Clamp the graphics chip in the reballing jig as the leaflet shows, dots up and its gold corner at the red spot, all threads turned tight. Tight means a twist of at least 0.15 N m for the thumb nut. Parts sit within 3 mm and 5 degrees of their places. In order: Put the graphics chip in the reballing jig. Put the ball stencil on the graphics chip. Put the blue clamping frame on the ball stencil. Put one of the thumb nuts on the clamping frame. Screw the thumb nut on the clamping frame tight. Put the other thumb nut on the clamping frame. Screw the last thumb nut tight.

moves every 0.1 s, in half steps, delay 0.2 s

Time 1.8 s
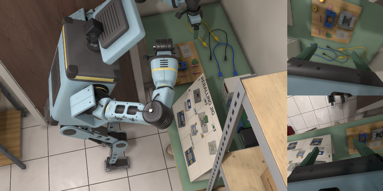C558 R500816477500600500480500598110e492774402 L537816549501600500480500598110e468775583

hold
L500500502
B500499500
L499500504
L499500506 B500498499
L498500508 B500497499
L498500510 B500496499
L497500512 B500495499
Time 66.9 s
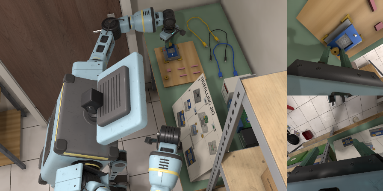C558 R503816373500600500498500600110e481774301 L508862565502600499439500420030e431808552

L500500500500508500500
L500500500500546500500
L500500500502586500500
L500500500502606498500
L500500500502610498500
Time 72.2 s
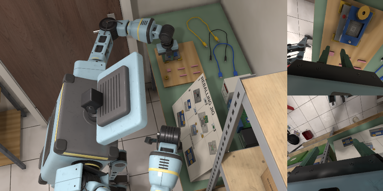C558 R503816373500600500498500600110e481774301 L504861535501600500595499530035e428809552

L490514431500416502500e520500497
L492514439500426502500
L495508458500446500500
L496506474500466500500
hold
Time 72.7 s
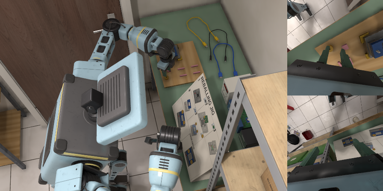C558 R503816373500600500498500600110e481774301 L501866515501600500543499590035e433810551

L500502498498496500500
hold
L500500500
hold
hold
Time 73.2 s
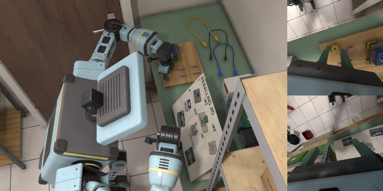C558 R503816373500600500498500600110e481774301 L501866513501600500533500594035e433811551

hold
L500504500500486500500
L498508500500472500500
L498512500500466500500
L500516500502464500500
L500518500500476500500
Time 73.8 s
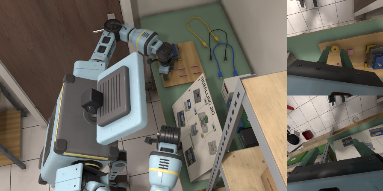C558 R503816373500600500498500600110e481774301 L501867513501600500520500598035e433811551

L500518500
L500512502500498500500
hold
hold
hold
